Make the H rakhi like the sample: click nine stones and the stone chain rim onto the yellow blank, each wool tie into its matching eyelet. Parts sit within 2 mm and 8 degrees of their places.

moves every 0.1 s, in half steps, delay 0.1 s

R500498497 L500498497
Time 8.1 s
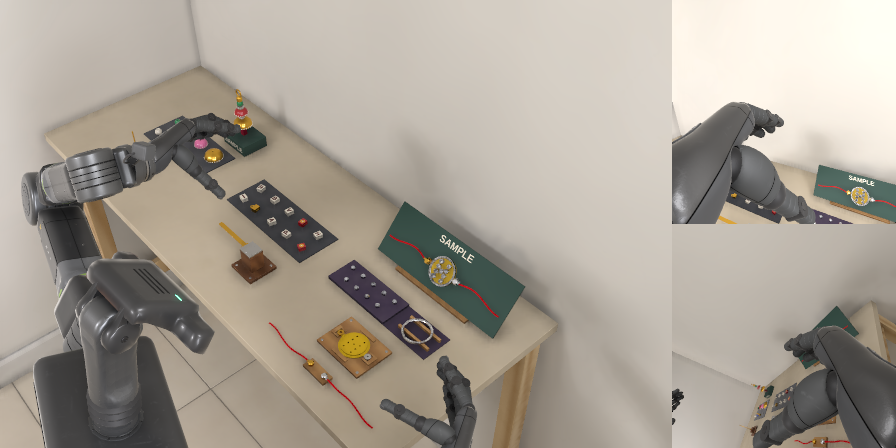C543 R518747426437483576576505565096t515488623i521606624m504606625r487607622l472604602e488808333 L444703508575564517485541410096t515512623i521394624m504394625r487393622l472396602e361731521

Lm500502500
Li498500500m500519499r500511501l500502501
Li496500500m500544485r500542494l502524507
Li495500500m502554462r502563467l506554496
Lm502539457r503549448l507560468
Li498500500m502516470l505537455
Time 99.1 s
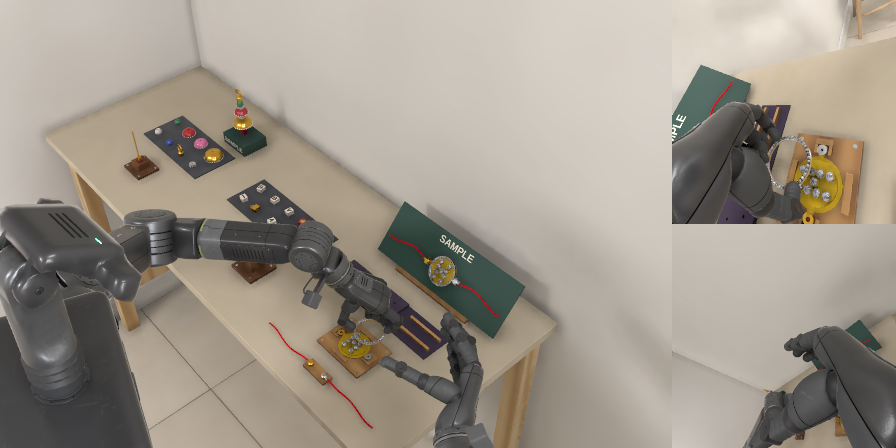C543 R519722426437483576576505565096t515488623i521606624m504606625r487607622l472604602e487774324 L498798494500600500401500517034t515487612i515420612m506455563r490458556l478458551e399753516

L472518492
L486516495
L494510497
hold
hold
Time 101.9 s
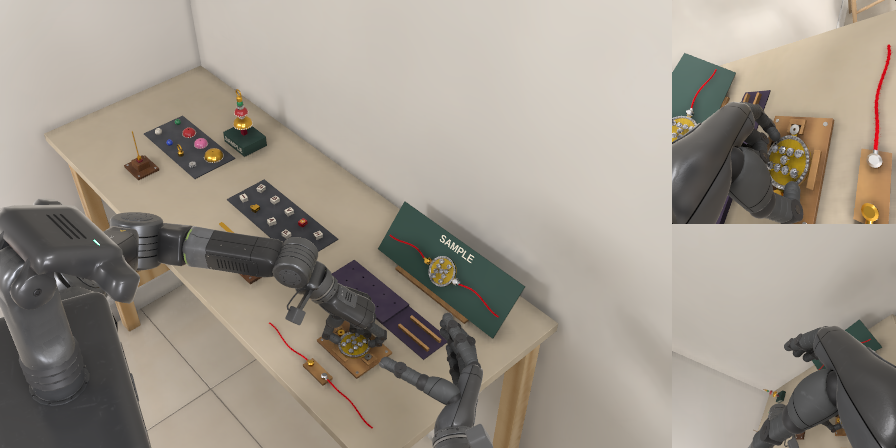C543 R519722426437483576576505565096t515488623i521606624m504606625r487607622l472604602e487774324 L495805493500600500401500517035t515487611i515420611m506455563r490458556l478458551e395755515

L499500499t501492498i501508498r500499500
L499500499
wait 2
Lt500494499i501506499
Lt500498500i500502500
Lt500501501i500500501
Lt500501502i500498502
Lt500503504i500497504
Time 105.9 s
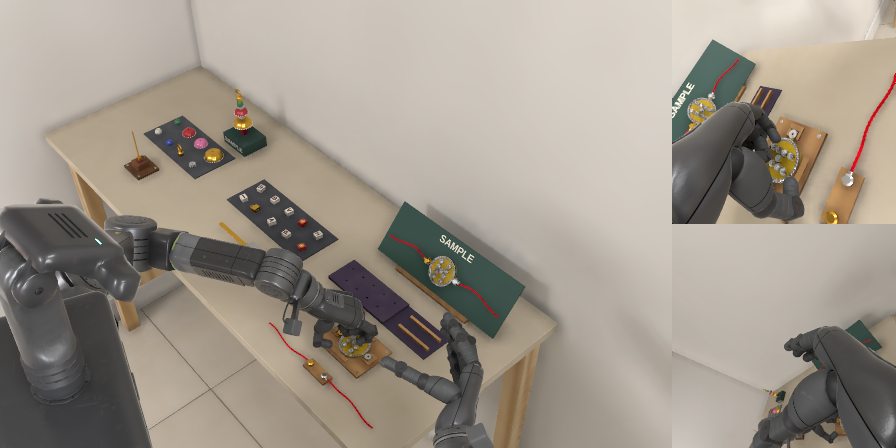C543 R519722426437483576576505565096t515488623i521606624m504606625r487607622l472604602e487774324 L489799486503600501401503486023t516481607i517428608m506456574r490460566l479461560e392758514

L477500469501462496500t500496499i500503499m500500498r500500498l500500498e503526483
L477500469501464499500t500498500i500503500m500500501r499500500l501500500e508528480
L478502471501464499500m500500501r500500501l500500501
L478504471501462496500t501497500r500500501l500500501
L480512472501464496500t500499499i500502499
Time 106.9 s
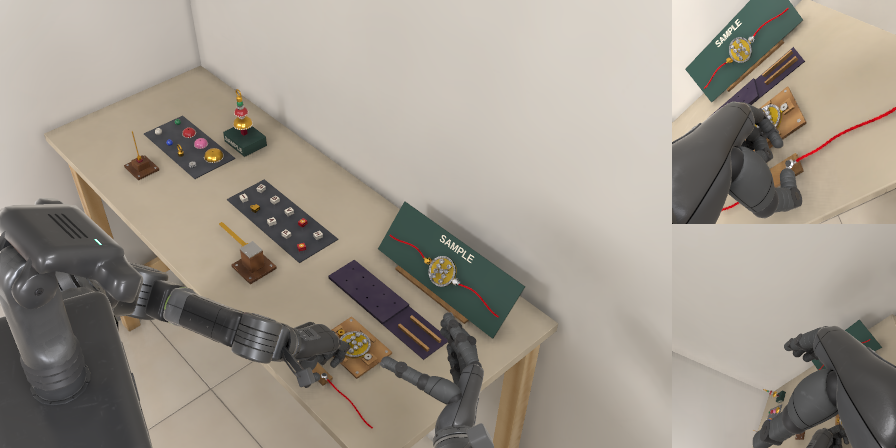C543 R519722426437483576576505565096t515488623i521606624m504606625r487607622l472604602e487774324 L481804475507600505424508436014t517474606i517434607m506456573r490460565l478461559e395773501

L500498500500500500500m500500501r500500501l500500501
hold
L499500499t501498500i500503500
L499506499t501495500i501505500
L499512499i501505500
L500510500i500505500
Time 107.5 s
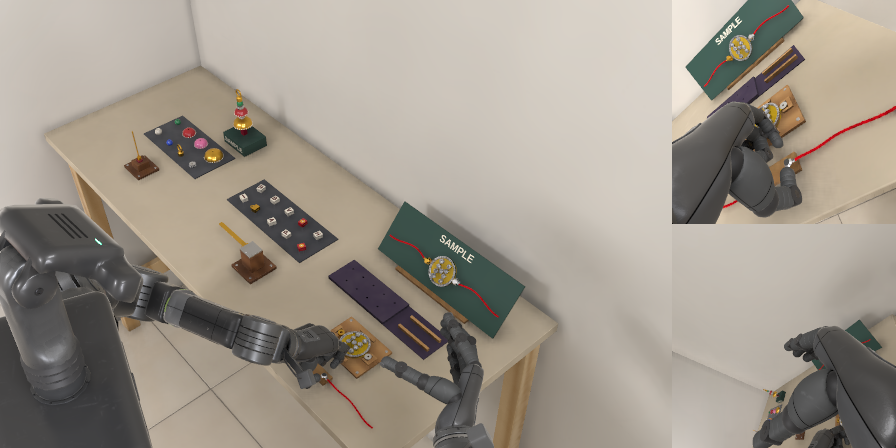C543 R519722426437483576576505565096t515488623i521606624m504606625r487607622l472604602e487774324 L481805475506600505424508435012t517472606i517434608m506456574r490460566l478461560e394774500

L500506500i500505500
L500504500t500499500i501505500
Lt500498500i501505500
Lt500497500i501505500
Lt500496500i500505500
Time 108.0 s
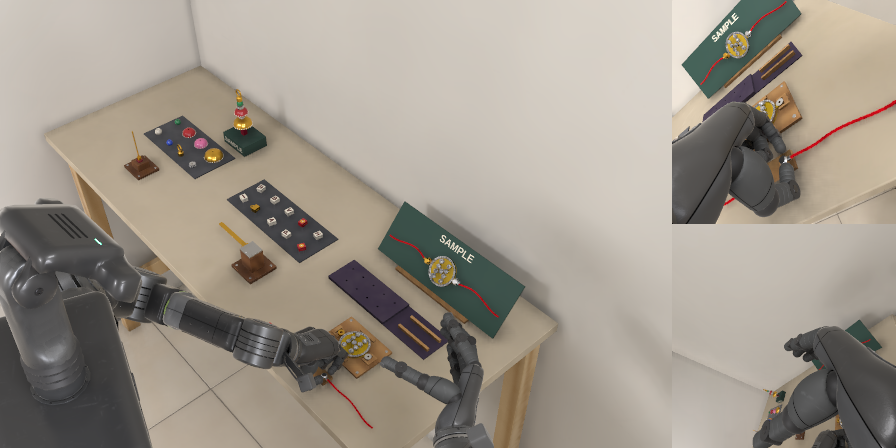C543 R519722426437483576576505565096t515488623i521606624m504606625r487607622l472604602e487774324 L481807475506600505424508436004t518468606i519442608m506456574r490460566l478461560e394774500

Lt500496500i500505500
Lt500500499i500501499
Lt501498498i501503497m500500498r500500498l501500498
Lm500500497r500500497
Lt500497499i500504499m500500497r500500497l501500497
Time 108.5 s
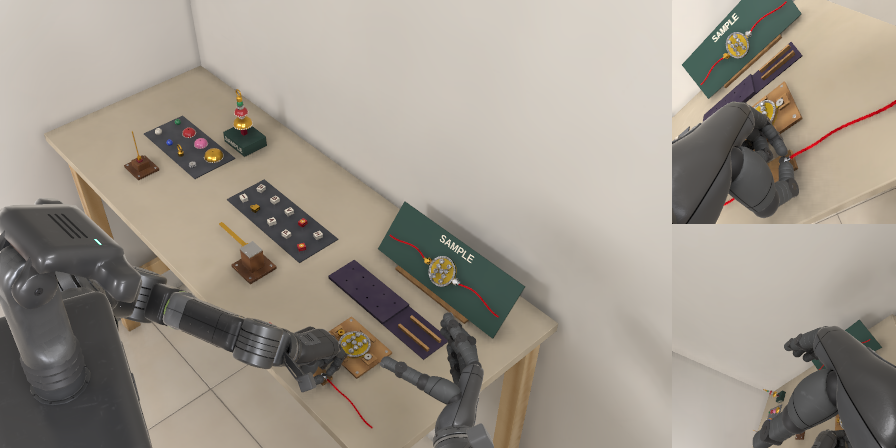C543 R519722426437483576576505565096t515488623i521606624m504606625r487607622l472604602e487774324 L481807475506600505424508436002t518467606i519444608m506456574r490460566l479461559e394774500

Lm500500497r500500497
L499490499i501504498m500500497r500500497l500500498
L500482500m500500497r500499498l500499498
L507476504
L519474510
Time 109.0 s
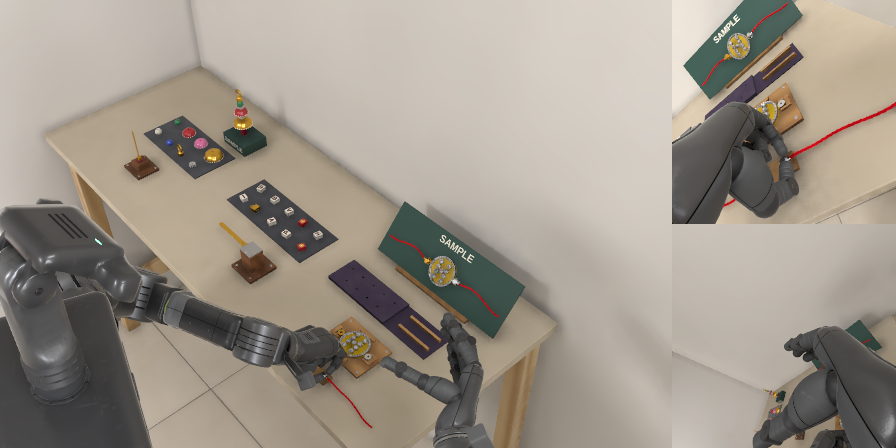C543 R519722426437483576576505565096t515488623i521606624m504606625r487607622l472604602e487774324 L481805475506600505424508436001t518467607i519444609m506456569r490460561l479460555e394774500

L537476519e531490508
L553480529e540488508
L560486533e541490504
L560492533e540492499
L551500528
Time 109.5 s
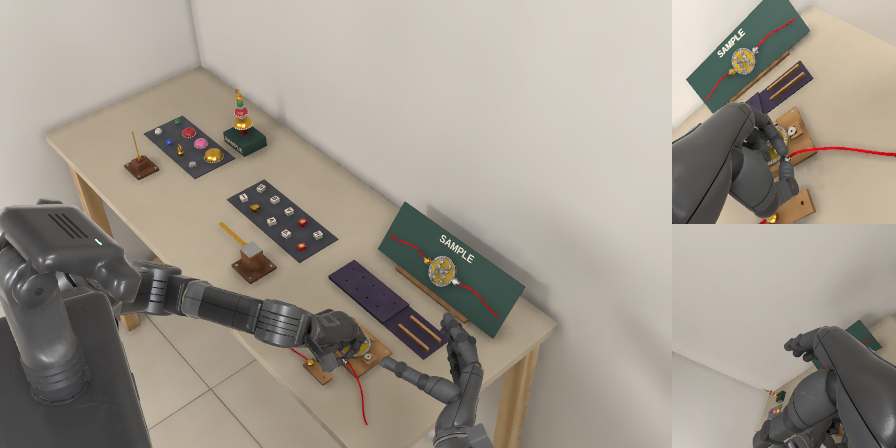C543 R519722426437483576576505565096t515488623i521606624m504606625r487607622l472604602e487774324 L493800481506600505424508436001t518466607i519444609m506456568r491459561l479460555e405771501

L540506522
L524510512
L513510507
hold
hold
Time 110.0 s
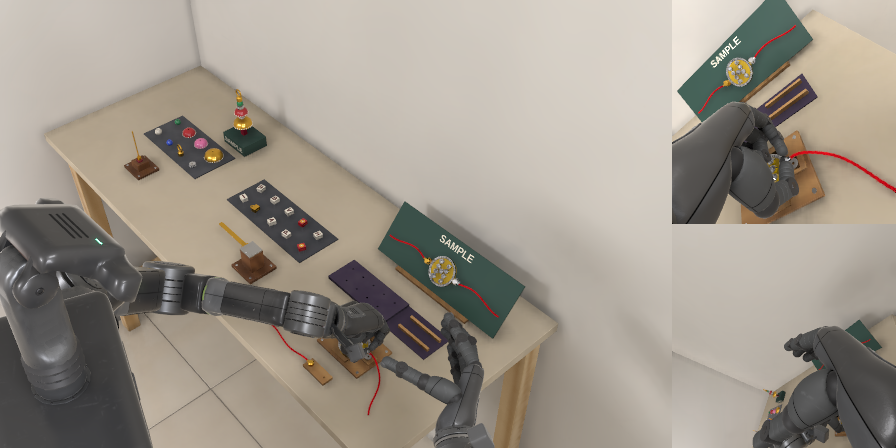C543 R519722426437483576576505565096t515488623i521606624m504606625r487607622l472604602e487774324 L501802486506600505424508436001t518466607i519444609m506456568r490459561l479460555e408771500

hold
hold
L500502497
L501506496499502501500
L500506497
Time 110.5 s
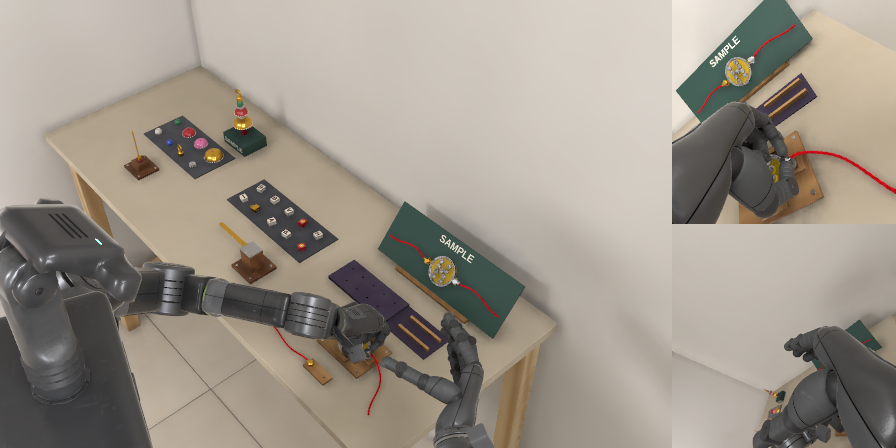C543 R519722426437483576576505565096t515488623i521606624m504606625r487607622l472604602e487774324 L501803485506600505424508436001t518466607i519444609m506456568r491459561l479460555e408771500

L500504500
L499506499
L499508499
hold
hold
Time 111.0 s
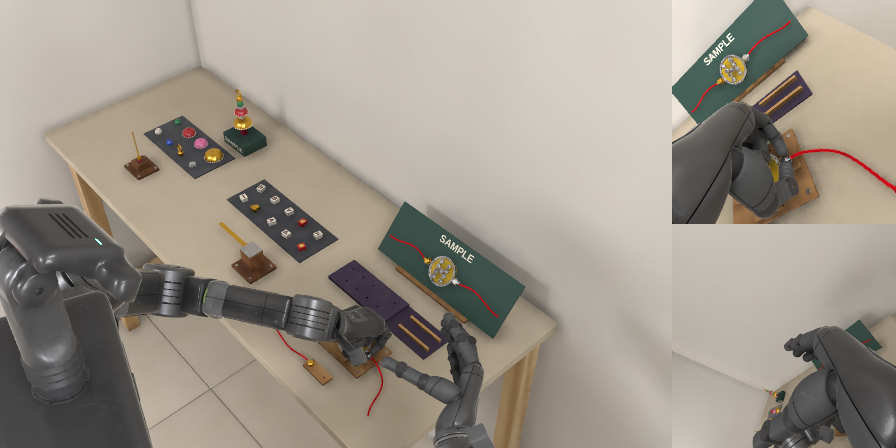C543 R519722426437483576576505565096t515488623i521606624m504606625r487607622l472604602e487774324 L502805485506600505423507436001t518466607i519444608m506456568r490459561l479460555e408772500

hold
Li500503499r500499499
Lt500499500i500501500r500500499
Lt500501500i500499500r500501500
Lt500502500i500498500r500500501
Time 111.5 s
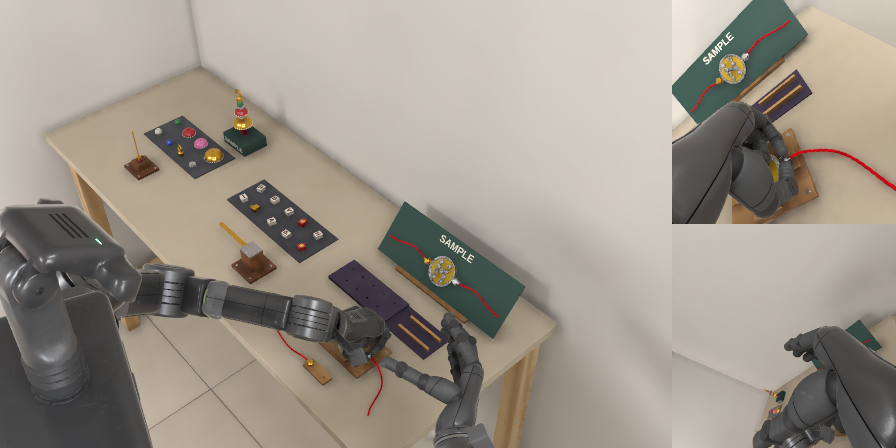C543 R519722426437483576576505565096t515488623i521606624m504606625r487607622l472604602e487774324 L502805485506600505423507436001t517466607i519444609m506456568r491459560l479460555e408772500

Lt500503500i500497500
Lt500501500i499495500m500500503r500500502l500500502
Lt500499499i499497499m500500505r500501503l500501503
Lm500500505
Lt500499500m500500502r499500502l500501502
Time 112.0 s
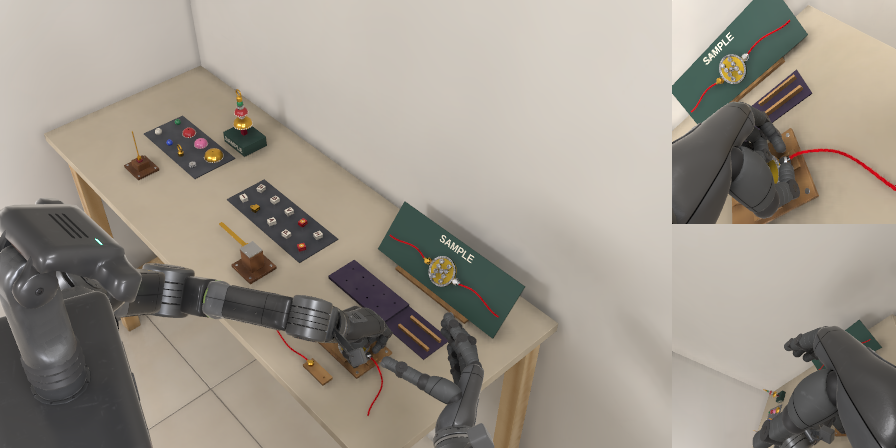C543 R519722426437483576576505565096t515488623i521606624m504606625r487607622l472604602e487774324 L502805485506600505423507436005t518468606i518439608m506456571r491460563l479461557e408772500

L499492499m500500502r499500502l500500502
L497488500
L493488499501498499500
L486494495r500500501
L481498490
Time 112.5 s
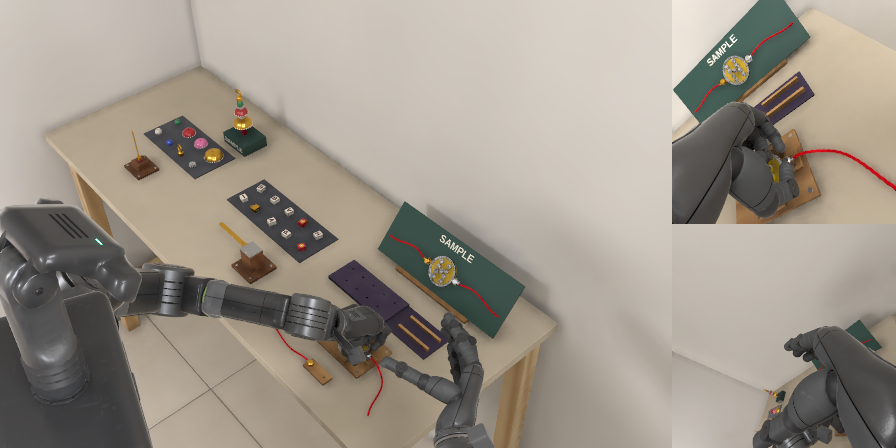C543 R519722426437483576576505565096t515488623i521606624m504606625r487607622l472604602e487774324 L501804485506600505424508436005t518467607i518439608m506457574r490460565l478461559e408772500

L481498490
L487502496
L493506499
L497514500
L497520500
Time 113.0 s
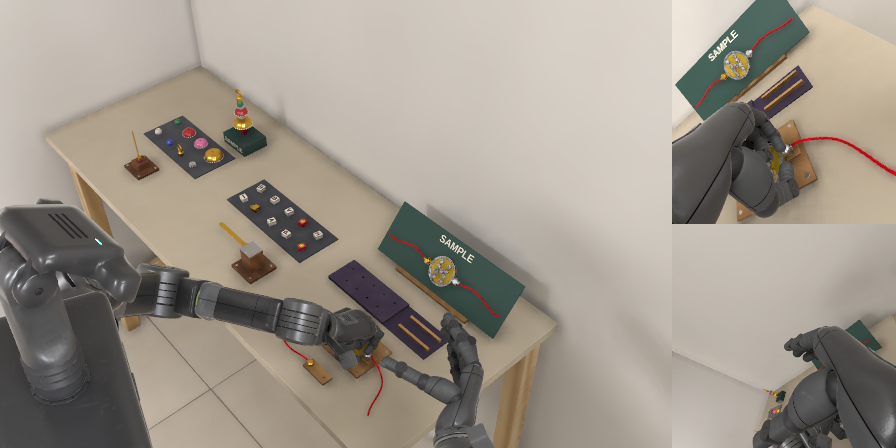C543 R519722426437483576576505565096t515488623i521606624m504606625r487607622l472604602e487774324 L498805484506600505424508436004t518467607i518439607m506457574r490460566l478461559e406772500

L496524499
L496528499
L494528497i499498504
hold
Li499497507
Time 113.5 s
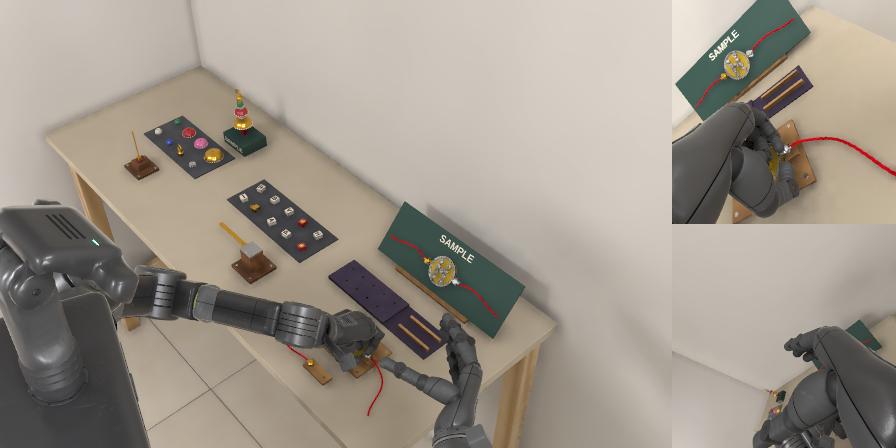C543 R518722425437483576576505565096t515488623i521606624m504606625r487607622l472604602e487774324 L498806484509599506424511435004t518467607i519441604m506457574r490460566l478461559e404773499

hold
L496522496t500504500i498491507
L496508496t500508501i497486507e504496504
L493488496i497484507
L479476499t500504500i497484507
L463472501i498489503
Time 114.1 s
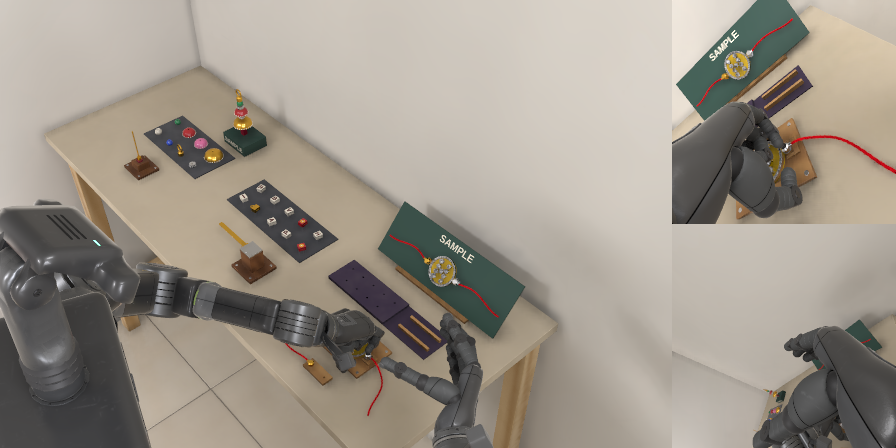C543 R519722425437483576576505565096t515488623i521606624m504606625r487607622l472604602e487774324 L497804483507600505424509436017t517474607i516429611m506457574r490460566l478461559e405772500

L448476497i501502498
L442484494i501508496
L439492494
L441500495i501504498
L445510497
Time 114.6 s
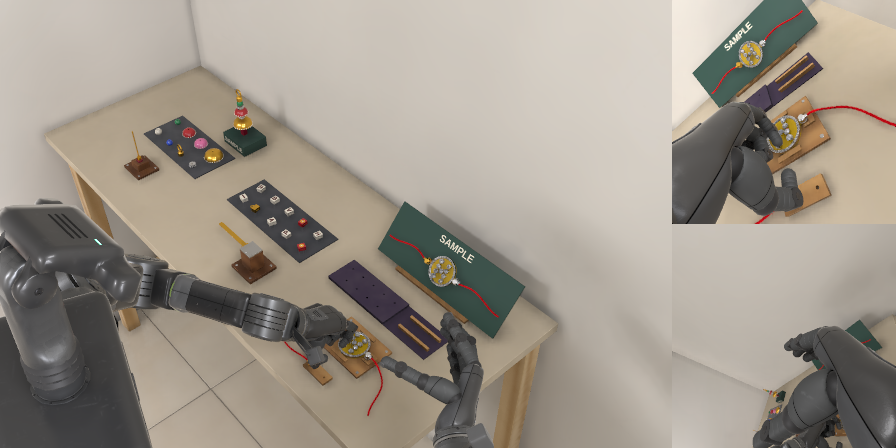C543 R519722426437483576576505565096t515488623i521606624m504606625r487607622l472604602e488774324 L483800483507600505424508436017t518475607i517430608m506457574r490460566l478461559e396770504

L453516496e458486512
L470518496
L486516497
hold
L499502499
